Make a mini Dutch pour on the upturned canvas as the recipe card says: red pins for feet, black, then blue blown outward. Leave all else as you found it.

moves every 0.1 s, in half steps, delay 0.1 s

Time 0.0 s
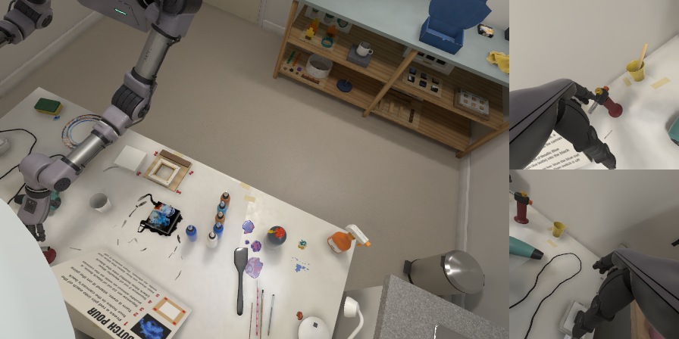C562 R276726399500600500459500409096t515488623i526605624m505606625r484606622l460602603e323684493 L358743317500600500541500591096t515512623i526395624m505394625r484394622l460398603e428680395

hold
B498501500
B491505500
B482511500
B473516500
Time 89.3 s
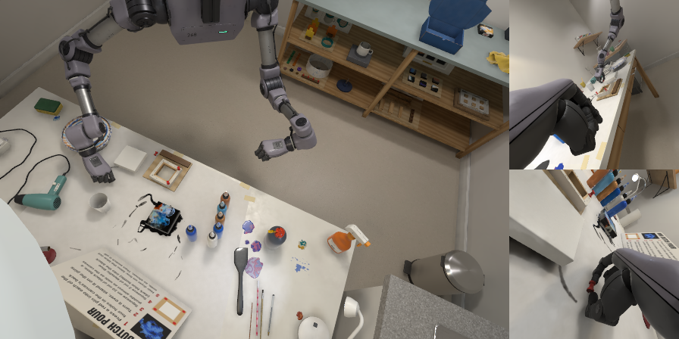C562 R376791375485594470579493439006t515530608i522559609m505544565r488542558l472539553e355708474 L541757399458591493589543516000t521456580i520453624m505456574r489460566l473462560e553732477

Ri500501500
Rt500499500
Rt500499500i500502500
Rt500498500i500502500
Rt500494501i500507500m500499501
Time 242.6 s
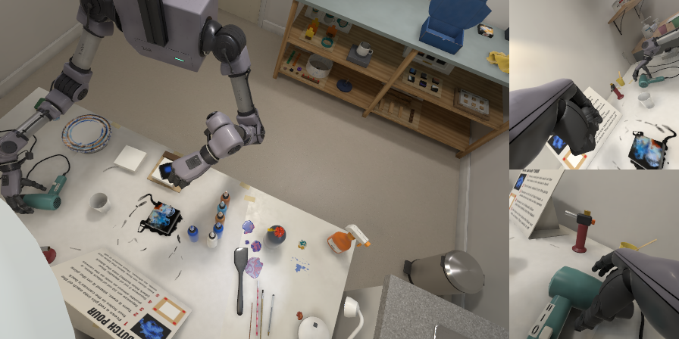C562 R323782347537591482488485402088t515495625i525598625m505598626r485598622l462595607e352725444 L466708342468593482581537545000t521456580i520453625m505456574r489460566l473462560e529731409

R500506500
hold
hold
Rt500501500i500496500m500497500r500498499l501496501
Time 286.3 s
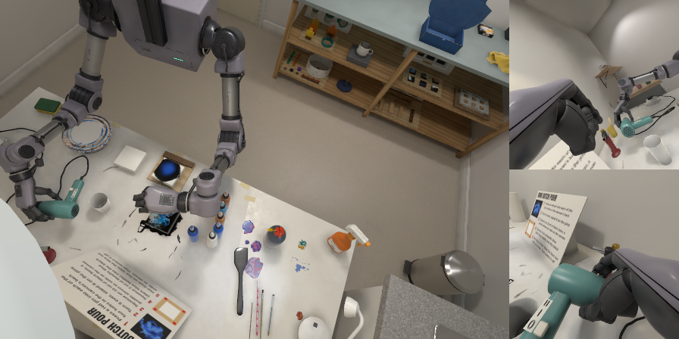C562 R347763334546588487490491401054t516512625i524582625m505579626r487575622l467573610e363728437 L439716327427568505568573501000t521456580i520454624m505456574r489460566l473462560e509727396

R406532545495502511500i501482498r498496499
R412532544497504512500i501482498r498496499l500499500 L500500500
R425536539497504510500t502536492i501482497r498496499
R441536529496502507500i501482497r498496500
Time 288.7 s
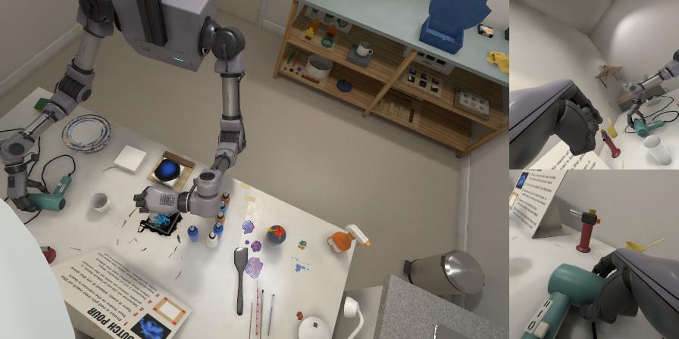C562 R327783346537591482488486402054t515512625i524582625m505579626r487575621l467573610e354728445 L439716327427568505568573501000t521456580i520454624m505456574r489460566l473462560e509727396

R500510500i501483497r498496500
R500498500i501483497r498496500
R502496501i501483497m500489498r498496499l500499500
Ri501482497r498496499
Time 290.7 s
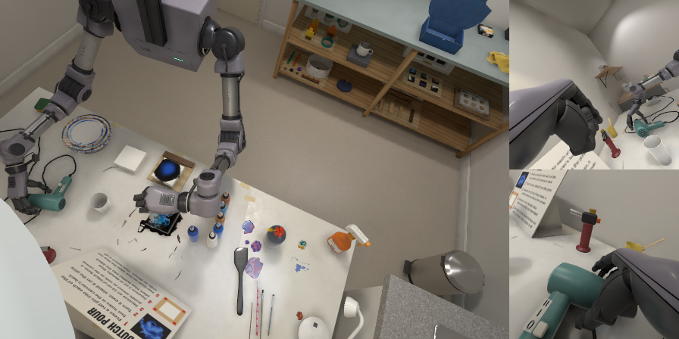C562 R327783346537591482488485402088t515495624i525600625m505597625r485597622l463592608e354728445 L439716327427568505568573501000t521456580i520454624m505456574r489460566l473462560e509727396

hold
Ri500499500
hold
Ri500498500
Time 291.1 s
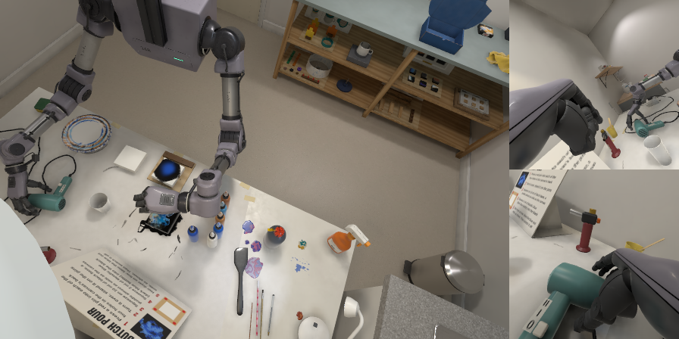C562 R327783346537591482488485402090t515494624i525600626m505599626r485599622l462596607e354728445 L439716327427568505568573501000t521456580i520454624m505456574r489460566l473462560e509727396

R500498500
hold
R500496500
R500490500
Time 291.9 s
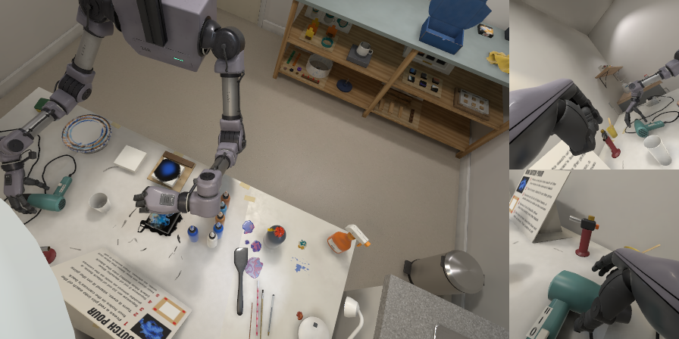C562 R327774346537591482488485402090t515494624i525599626m505599626r485599622l462596606e353729448 L439716327427568505568573501000t521456580i520454624m505456574r489460566l473462560e509727396

R504428515
R505422522
R507424526
R508432524
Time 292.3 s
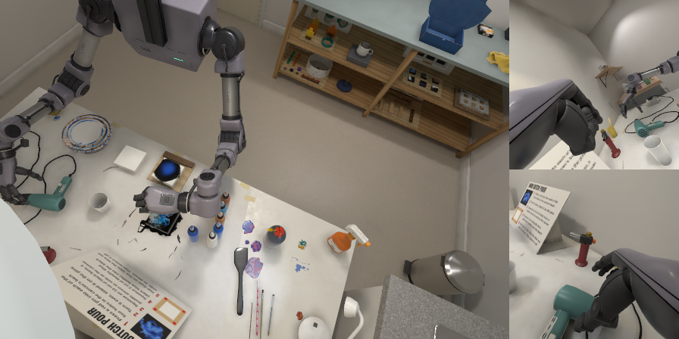C562 R328758351536591482488485402090t515494624i525599626m505599626r485599622l462596606e349729455 L439716327427568505568573501000t521456580i520454624m505456574r489460566l473462560e509727396

R505452518
R502472510
R503486504
R502496501
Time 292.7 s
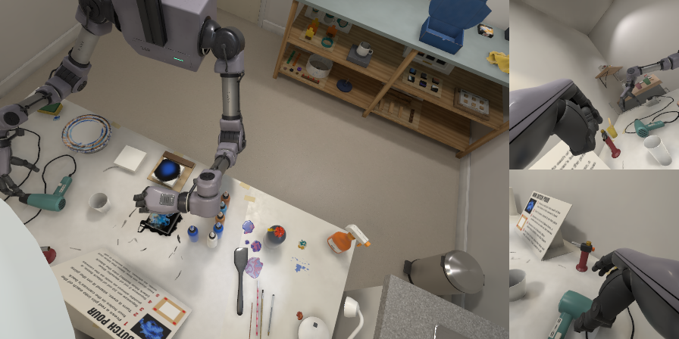C562 R329750353537591482488485402090t515494624i525599626m505599626r485599622l462596606e346728458 L439716327427568505568573501000t521456580i520454624m505456574r489460566l473462560e509727396

hold
hold
Lt500500501i500498501
Lt499500513i501486504m500500507r500500503
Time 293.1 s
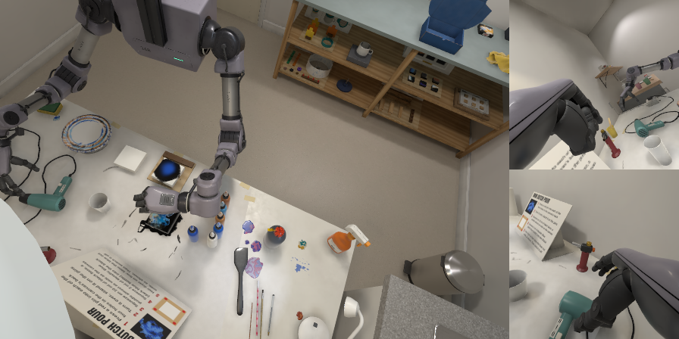C562 R329750353537591482488485402090t515494624i525599626m505599626r485599622l462596606e346728458 L439716327427568505568573501000t521456580i520453625m505456574r489460566l473462560e509727396

Lt497514535i503468505m500490530r500501519l501503510
Lt495542542i505452501m500462547r499479546l499494534
Lt496553527i504457496m500441539r496445550l493465547
Lt498537508m500449518r495441532l488439531
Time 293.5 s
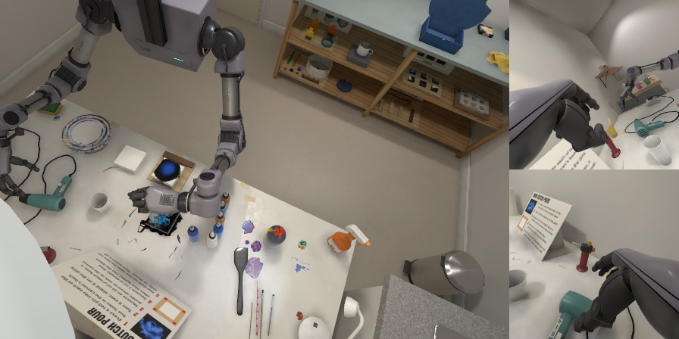C562 R329750353537591482488485402090t515494624i525599626m505599626r485599622l462596606e346728458 L439716327427568505568573501065t516493626i525405627m505421623r488439615l472454597e509727396

Lt499518498m500478502r496457508
Lt499507498m500492499r498481499l494473496
Lr499492498l497488496
Lt500502499
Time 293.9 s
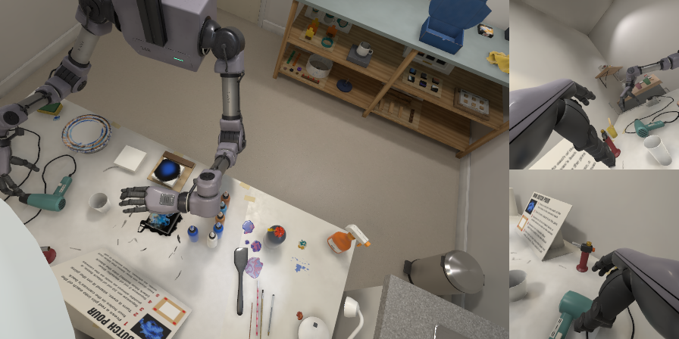C562 R329750353537591482488485402090t515494624i525599626m505599626r485599622l462596606e346728458 L439716327427568505568573501096t515511623i526395625m505395625r484395622l461401605e509727396

hold
Lm500499500
hold
hold
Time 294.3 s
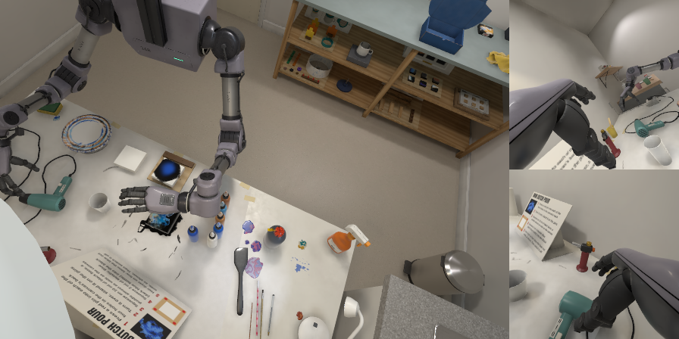C562 R329750353537591482488485402090t515494624i525599626m505599626r485599622l462596606e346728458 L439716327427568505568573501096t515512623i526395625m505394625r484394621l461400604e509727396

hold
hold
hold
hold
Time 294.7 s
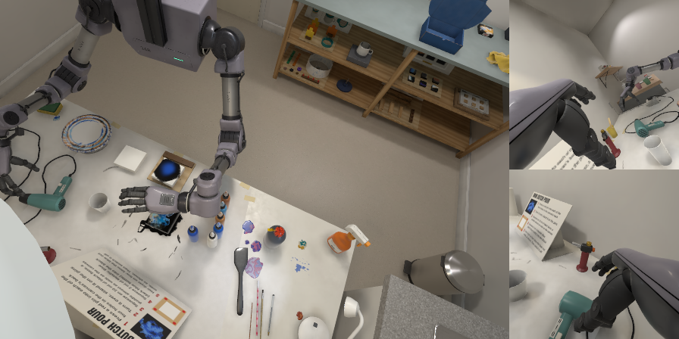C562 R329750353537591482488485402090t515494624i525599626m505599626r485599622l462596606e346728458 L439716327427568505568573501096t515512623i526395625m505394625r484394621l461400604e509727396

hold
hold
hold
hold
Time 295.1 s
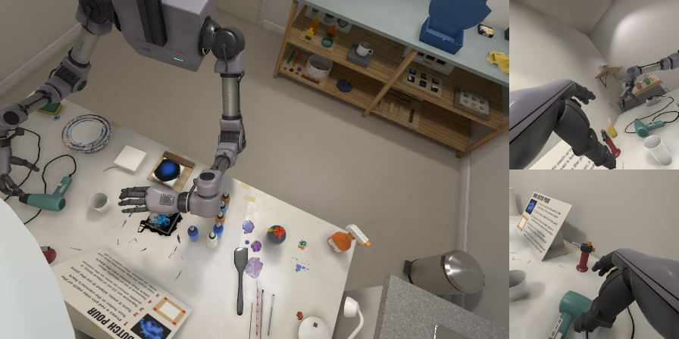C562 R329750353537591482488485402090t515494624i525599626m505599626r485599622l462596606e346728458 L439716327427568505568573501096t515512623i526395625m505394625r484394621l461400604e509727396

done
